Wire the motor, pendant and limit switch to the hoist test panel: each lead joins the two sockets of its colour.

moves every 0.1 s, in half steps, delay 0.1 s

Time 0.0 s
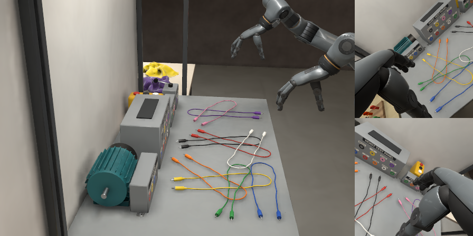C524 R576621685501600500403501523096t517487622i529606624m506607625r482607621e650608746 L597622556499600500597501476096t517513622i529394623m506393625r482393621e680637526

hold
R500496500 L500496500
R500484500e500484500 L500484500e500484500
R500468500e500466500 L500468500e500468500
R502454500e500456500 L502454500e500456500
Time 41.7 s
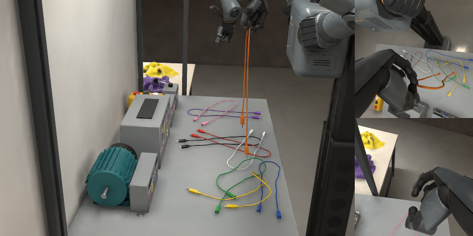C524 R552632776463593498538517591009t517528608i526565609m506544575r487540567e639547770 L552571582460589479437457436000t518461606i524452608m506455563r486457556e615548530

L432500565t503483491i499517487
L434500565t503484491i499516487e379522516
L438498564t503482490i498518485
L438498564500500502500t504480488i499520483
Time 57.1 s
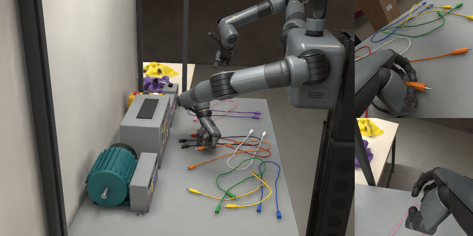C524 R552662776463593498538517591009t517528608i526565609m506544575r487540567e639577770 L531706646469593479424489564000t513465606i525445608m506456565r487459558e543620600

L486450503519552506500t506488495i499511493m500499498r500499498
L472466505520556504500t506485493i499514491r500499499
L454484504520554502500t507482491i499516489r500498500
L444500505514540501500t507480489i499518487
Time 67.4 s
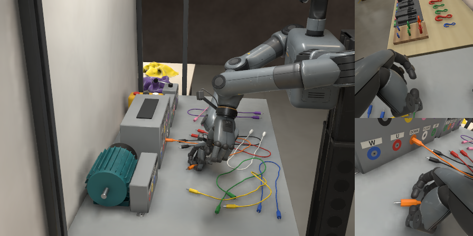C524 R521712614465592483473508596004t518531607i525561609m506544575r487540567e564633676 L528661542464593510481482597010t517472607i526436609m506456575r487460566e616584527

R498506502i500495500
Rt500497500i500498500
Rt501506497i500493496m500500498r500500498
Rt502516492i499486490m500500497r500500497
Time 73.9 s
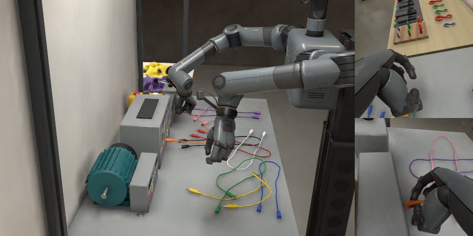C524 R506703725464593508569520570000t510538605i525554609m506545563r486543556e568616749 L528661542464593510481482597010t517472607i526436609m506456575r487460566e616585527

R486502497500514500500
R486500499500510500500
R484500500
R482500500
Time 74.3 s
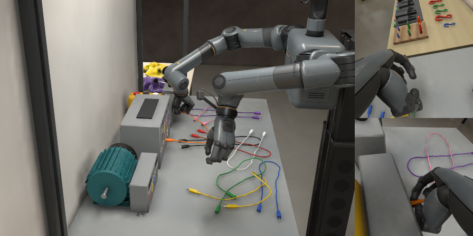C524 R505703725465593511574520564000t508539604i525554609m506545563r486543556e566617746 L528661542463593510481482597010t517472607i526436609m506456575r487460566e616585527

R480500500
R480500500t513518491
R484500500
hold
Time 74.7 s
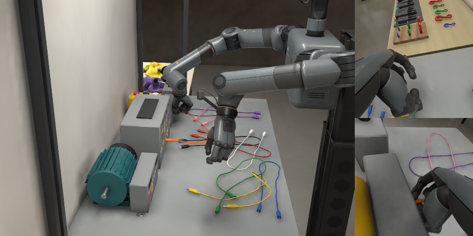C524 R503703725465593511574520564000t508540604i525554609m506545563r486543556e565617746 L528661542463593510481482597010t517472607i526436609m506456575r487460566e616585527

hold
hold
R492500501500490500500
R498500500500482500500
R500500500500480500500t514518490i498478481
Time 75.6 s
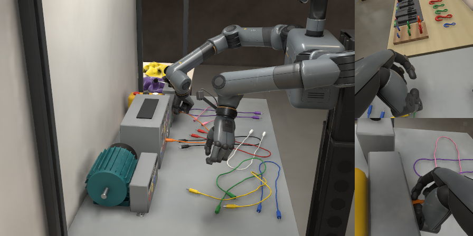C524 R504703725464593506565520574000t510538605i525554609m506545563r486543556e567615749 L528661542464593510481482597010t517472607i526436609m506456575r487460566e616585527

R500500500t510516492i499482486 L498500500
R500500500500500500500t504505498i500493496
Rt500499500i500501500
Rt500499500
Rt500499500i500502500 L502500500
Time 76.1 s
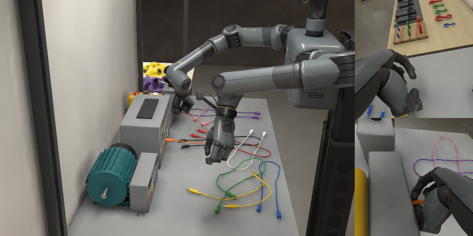C524 R504703725464593506565520574000t509536606i525555610m506545563r486543556e567615749 L527661542464593510481482597010t517472607i526436609m506456575r487460566e616585527

Rt501498500
Rt502494500i501507499m500499502r500499502
Rt506490501i501510499m500499506r500498506
Rt507491501m500498507r500497506
Rt505497501i500504500m500499507r500498507
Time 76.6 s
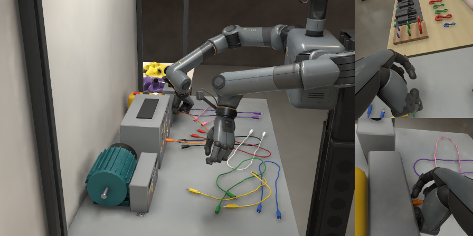C524 R504703725464593506565520574008t512529606i525564609m506544566r487542560e567615749 L527661542464593510481482597010t517472607i526436609m506456575r487460566e616585527

Rt505500501i500500501m500500506r500499505
R498500500t505500501i500499500m500501505r500500504
R502498500t505500502i500499500
R522486500t505499502
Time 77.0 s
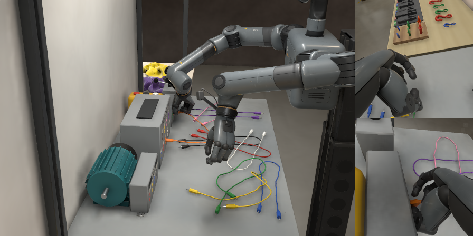C524 R505703725464593506564520574010t517528607i526565609m506544574r487540566e568615749 L528661542464593510481482597010t517472607i526436609m506456575r487460566e616585527

R546470498
R578456493500502500500t499500500
R599452483500504500500
R607462462502508498500
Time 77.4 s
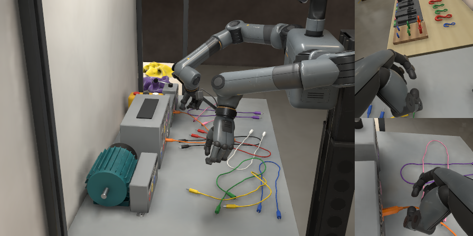C524 R517696723463593506565521573010t519528608i526565609m506544575r487540566e572611755 L527661542464593510481482597010t517472607i526436609m506456575r487460566e616585527

R605478442504512498500
R595492427506516497500
R589500417506518497500
R588504411504518498500e462522455
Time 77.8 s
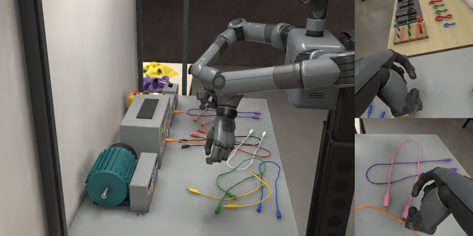C524 R542692708465593513573518566010t518528608i526565609m506544575r487540566e572611755 L527661542464593510481482597010t517472607i526436609m506456575r487460566e616585527

R586506411504518496500e454514444
R588508409504518496500e447506427
R586508409506518497500e453520424
R586506409504520498500e458520416
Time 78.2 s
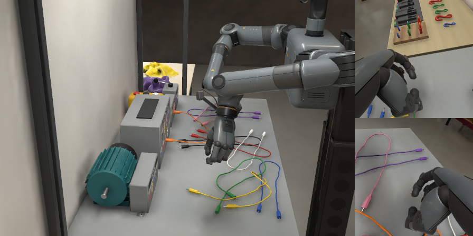C524 R559693692468593520580515558010t518528608i526565609m506544575r487540566e565613745 L528661542464593510481482597010t517472607i526436609m506456575r487460566e616584527

R584508412504520496500e464522413
R584510412504518496500e472534412
R586512411504516496500e484550413
R586514411502516496500
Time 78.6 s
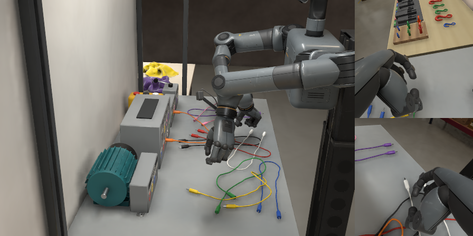C524 R580695671474592529588510546010t518528608i526565609m506544575r487540566e556622722 L527661542464593510481482597010t517472607i526436609m506456575r487460566e616584527

R584518412502516498500
R573520423502512498500
R562520436500508498500
R546518453
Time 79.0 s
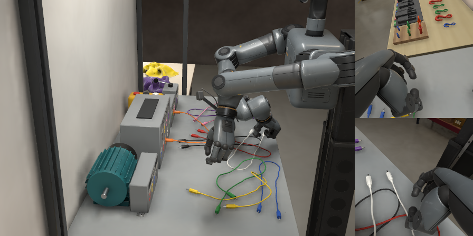C524 R594698656478592533592509538010t518528608i526565609m506544575r487540566e557630707 L527661542464593510481482597010t517472607i526436609m506456575r487460566e616584527

R529514471
R515508487
hold
hold
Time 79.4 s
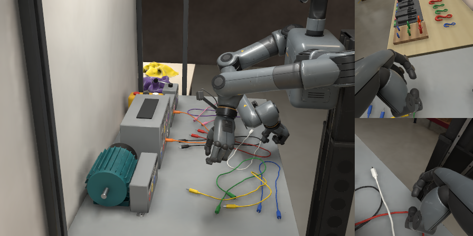C524 R600701650478592533592509537010t518528608i526565609m506544575r487540566e558635699 L527661542464593510481482597010t517472607i526436609m506456575r487460566e616584527

hold
R489514509489504487500
R480528518478506476500
R480536522475506474500
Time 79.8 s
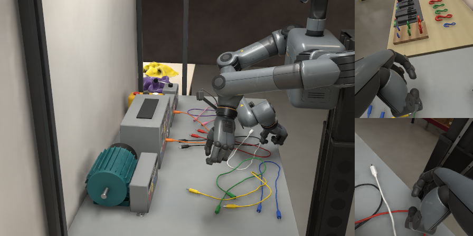C524 R598704651487596525594503534010t518528608i526565609m506544575r487540566e559636707 L528661542464593510481482597010t517472607i526436609m506456575r487460566e616584527

R484536518476504476500
R491532509485502485500
R498526500495500494500
R500520498
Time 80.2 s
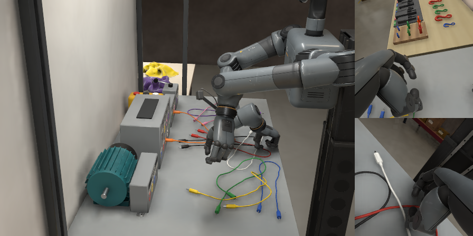C524 R596710654499599514595496532010t518528608i526565609m506544575r487540566e561639716 L527661543464593510481482597010t517472607i526436609m506456575r487460566e616584527

R500514500
hold
hold
Rt499500501
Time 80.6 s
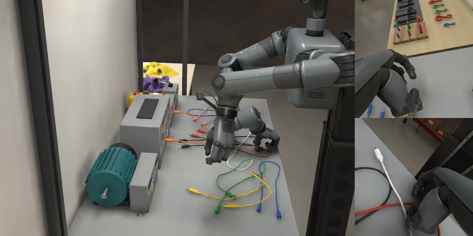C524 R596712653499599514594496533010t518528607i526565609m506544575r487540566e562640715 L527661542464593510481482597010t517472607i526436609m506456575r487460566e616584527

hold
Rt499502501i500497500
Rt499504501i499495500
hold
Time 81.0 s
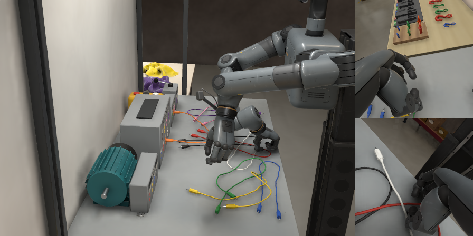C524 R596712653499599514594496533008t518529607i525563609m506544575r487540566e562640715 L527661542464593510481482597010t517472607i526436609m506456575r487460566e616584527

Ri500495500
Ri500495500
Ri500495500
Rt500503500i500495500
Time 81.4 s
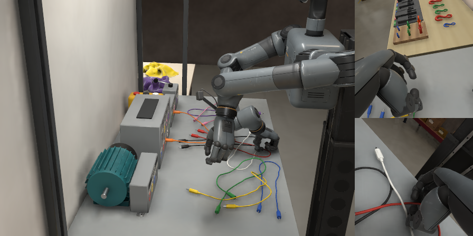C524 R596712653499599514594496533003t518531607i525557609m506544575r487540566e561640715 L527661542464593510481482597010t517472607i526436609m506456575r487460566e616584527

Rt500503500i500495500
Rt500504501i500495500
Ri500495499
Rt500504501i500495499
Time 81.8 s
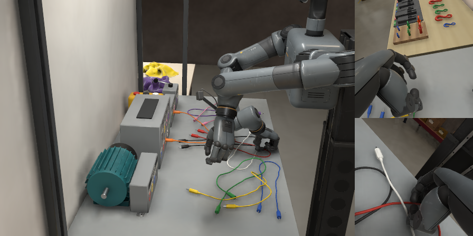C524 R596712653499599514594496533000t518533607i524552609m506544575r487540566e561640715 L527661542464593510481482597010t517472607i526436609m506456575r487460566e616584527

Rt500504501i500496499
Rt500505500
hold
Rt499500500i500499499
Rt500509496i499492494m500500499r500500499
Rt502517491i499485488m500500497r500500497
R502504502t503523487i498481483
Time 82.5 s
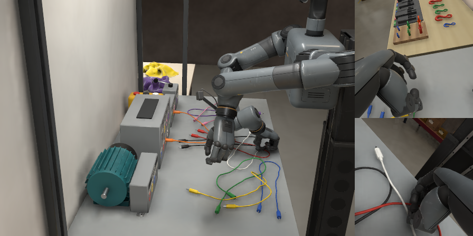C524 R596712653499599514594496533000t518535607i524548608m506544574r487540566e562640715 L527661542464593510481482597010t517472607i526436609m506456575r487460566e616584527

R502490502m500500497r500500497
R502472502500500500500m500500497r500500497
R500450502494500505500t503523486i498480482m500500497
R498434502489500511500t503521488i499481484m500500497r500500497
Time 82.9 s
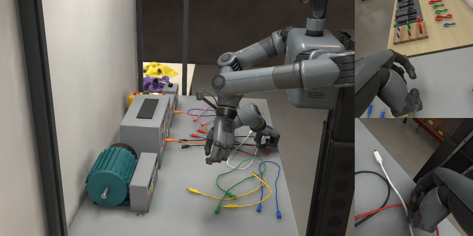C524 R596706653498599512594498533000t518536608i524548609m506544570r487540562e560637717 L527661542464593510481482597010t517472607i526436609m506456575r487460566e616584527

R496410502484500518500t502517490i499484487m500500497r500500497
R494390505478500522500t501513493i499488490m500500497e490446543
R489378507480498520500t501512494i499489492m500500497r500501497e492442543
R483374510483496516500t501514493i499487490m500500497e491432537
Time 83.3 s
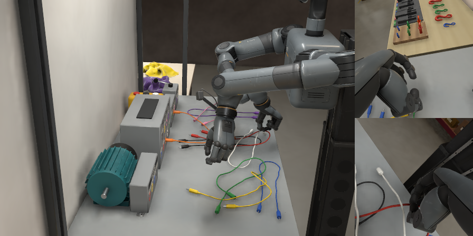C524 R594684654484599498593516532000t518536608i524549609m506544566r487541558e558625726 L527661542464593510481482597010t517472607i526436609m506456575r487460566e616584527

R481374510487494511500t502516491i499485488m500500497e494434527
R477372512491494509500t502519489i499483486m500501498r500501499e498436522
R475374512493494509500t503521488i499482484r500502499e500438520
R475374512491492509500t503522486i499480482e502434518
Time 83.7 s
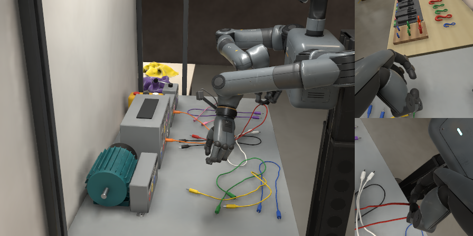C524 R590659656477597489590526534000t518536608i524548609m506545563r487542557e557614731 L527661542464593510481482597010t517472607i526436609m506456575r487460566e616584527

R475374510491492507500t503523485i498480481e508440517
R475372512491492507500e510434517
R473372513491492507500e518414522
R473376511491494507500e522418522
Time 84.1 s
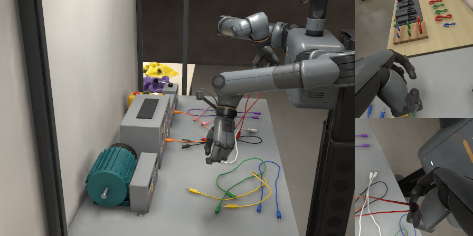C524 R584632658472594480586534537000t518536608i524548609m506545563r486543556e559601735 L527661542464593510481482597010t517472607i526436609m506456575r487460566e616584527

R477388508491494507500e528422519
R481404508493494507500e526436516
R486428505494496505500e517458508
R488450505496498502500e515468507
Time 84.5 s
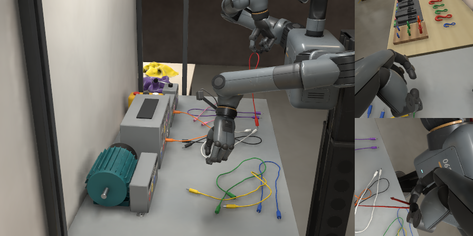C524 R580607660468591472583541539000t518536608i524548609m506545563r486543556e565582740 L527661542464593510481482597010t517472607i526436609m506456575r487460566e616584527

R492466503498498502500e517468508
R494476503498498502500e515476507
R498486500e508488503
hold
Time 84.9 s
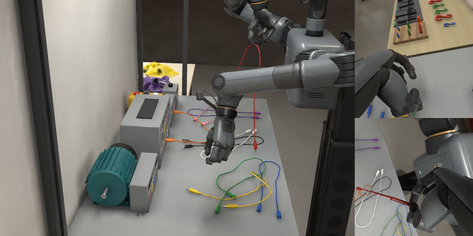C524 R578602660468590471582542539000t518536608i524548609m506545563r486543556e567578741 L527661542464593510481482597010t517472607i526436609m506456575r487460566e616584527

R500500500
hold
hold
hold
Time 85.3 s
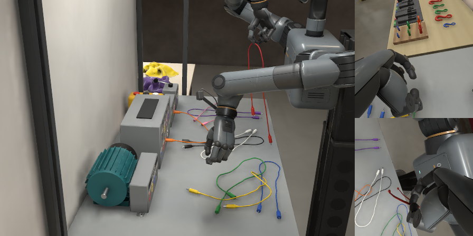C524 R578602660468590471582542539000t518536608i524548609m506545563r486543556e568577741 L527661542464593510481482597010t517472607i526436609m506456575r487460566e616585527

hold
hold
hold
hold
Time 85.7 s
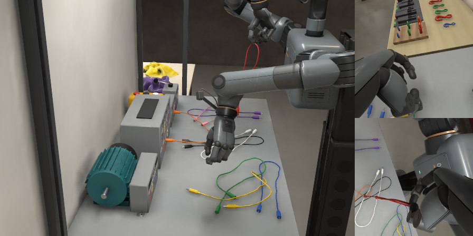C524 R578602660468590471582542539000t518536608i524548609m506545563r486543556e568577741 L527661542464593510481482597010t517472607i526436609m506456575r487460566e616585527

hold
hold
hold
hold
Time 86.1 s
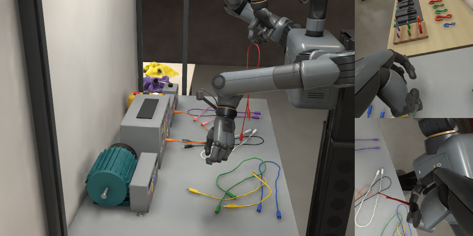C524 R578602660468590471582542539000t518536608i524548609m506545563r486543556e568577741 L527661542464593510481482597010t517472607i526436609m506456575r487460566e616585527

hold
hold
hold
hold
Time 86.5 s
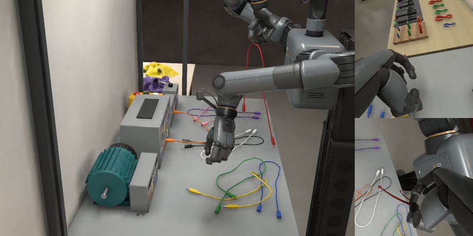C524 R578602660468590471582542539000t518536608i524548609m506545563r486543556e568577741 L527661542464593510481482597010t517472607i526436609m506456575r487460566e616585527

hold
hold
hold
hold
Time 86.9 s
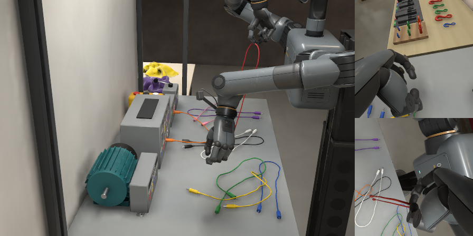C524 R578602660468590471582542539000t518536608i524548609m506545563r486543556e568577741 L527661542464593510481482597010t517472607i526436609m506456575r487460566e616585527

hold
hold
hold
hold
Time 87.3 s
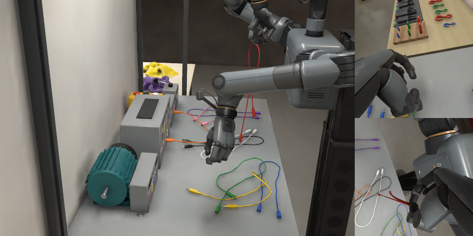C524 R578602660468590471582542539000t518536608i524548609m506545563r486543556e568577741 L527661542464593510481482597010t517472607i526436609m506456575r487460566e616585527

hold
hold
hold
hold
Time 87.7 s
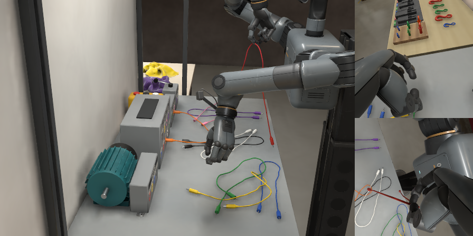C524 R578602660468590471582542539000t518536608i524548609m506545563r486543556e568577741 L527661542464593510481482597010t517472607i526436609m506456575r487460566e616585527

hold
hold
hold
hold
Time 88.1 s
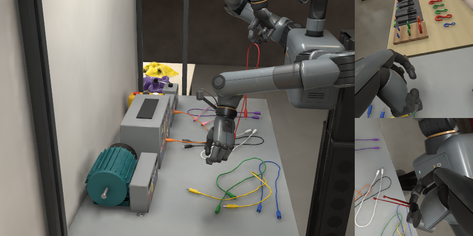C524 R578602660468590471582542539000t518536608i524548609m506545563r486543556e568577741 L527661542464593510481482597010t517472607i526436609m506456575r487460566e616585527

hold
hold
hold
hold
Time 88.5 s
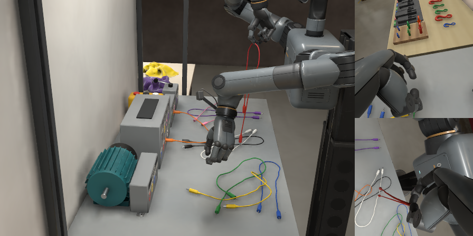C524 R578602660468590471582542539000t518536608i524548609m506545563r486543556e568577741 L527661542464593510481482597010t517472607i526436609m506456575r487460566e616585527

hold
hold
hold
hold
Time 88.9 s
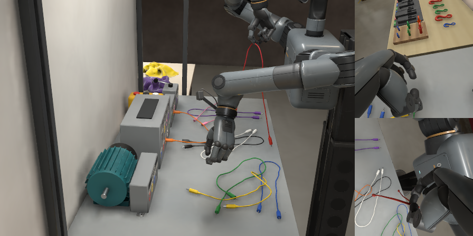C524 R578602660468590471582542539000t518536608i524548609m506545563r486543556e568577741 L527661542464593510481482597010t517472607i526436609m506456575r487460566e616585527

hold
hold
hold
hold
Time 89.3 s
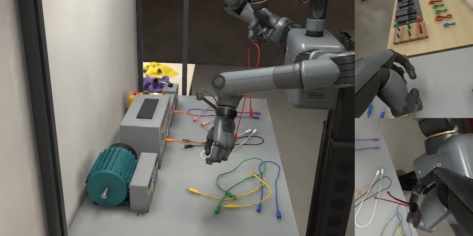C524 R578602660468590471582542539000t518536608i524548609m506545563r486543556e568577741 L527661542464593510481482597010t517472607i526436609m506456575r487460566e616585527

hold
hold
hold
hold
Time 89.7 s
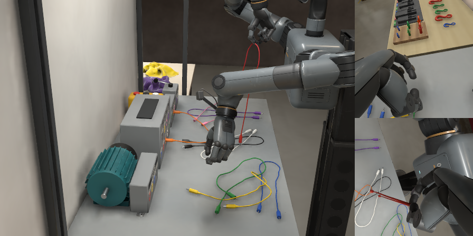C524 R578602660468590471582542539000t518536608i524548609m506545563r486543556e568577741 L527661542464593510481482597010t517472607i526436609m506456575r487460566e616585527

hold
hold
hold
hold
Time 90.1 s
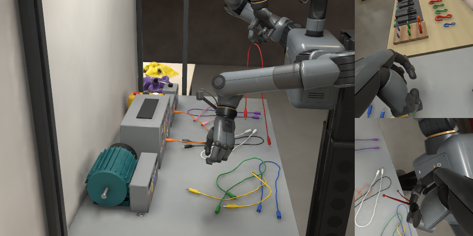C524 R578602660468590471582542539000t518536608i524548609m506545563r486543556e568577741 L527661542464593510481482597010t517472607i526436609m506456575r487460566e616585527

hold
hold
hold
hold
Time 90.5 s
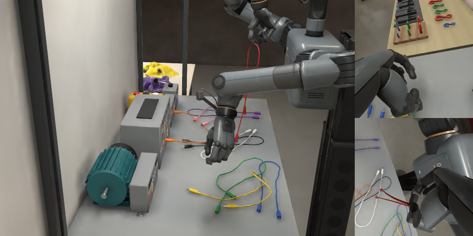C524 R578602660468590471582542539000t518536608i524548609m506545563r486543556e568577741 L527661542464593510481482597010t517472607i526436609m506456575r487460566e616585527

hold
hold
hold
hold
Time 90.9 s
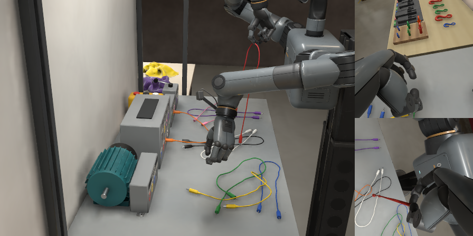C524 R578602660468590471582542539000t518536608i524548609m506545563r486543556e568577741 L527661542464593510481482597010t517472607i526436609m506456575r487460566e616585527

hold
hold
hold
hold
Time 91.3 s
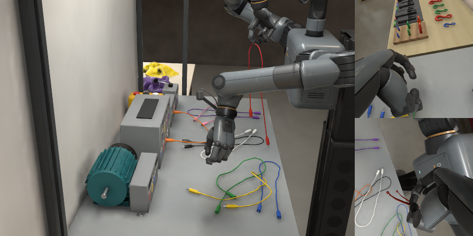C524 R578602660468590471582542539000t518536608i524548609m506545563r486543556e568577741 L527661542464593510481482597010t517472607i526436609m506456575r487460566e616585527

hold
hold
R495500492
R488500483
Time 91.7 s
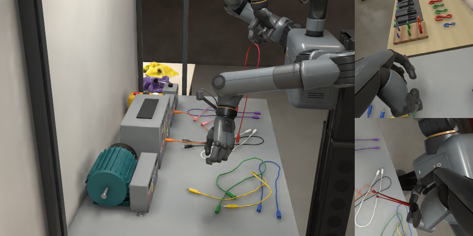C524 R578602660468590471582542539000t518536608i524548609m506545563r486543556e568577741 L527661542464593510481482597010t517472607i526436609m506456575r487460566e616585527

R483500473500498500500
R479500466
R472500456500498500500t503520489i499482485
R467500447500496500500t502515492i499486489m500500499r500500499
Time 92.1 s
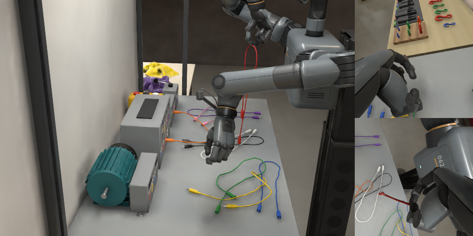C524 R574602654468590470582542540000t518536608i524548609m506545563r486543556e565577736 L527661542464593510481482597010t517472607i526436609m506456575r487460566e616585527

R460498438500494500500t501513493i499488490
R455498430500494500500t501515491i499486488e493470442
R448500421498494502500t502518490i499484487r500500501e496466434
R444500413498494502500t503520489i499482485m500500501
